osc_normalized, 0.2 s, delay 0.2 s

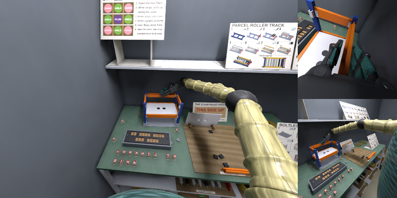R 985 -39 272, -7 82 -56, 100 8 0, 36. Base. Camera 138 8 806, 81 8 -58, 10 -100 0

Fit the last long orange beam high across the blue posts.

[-0.113, -0.054, 0.099, 0.051, -0.030, 0.033, 0.36, 0.000, 0.000, 0.000]
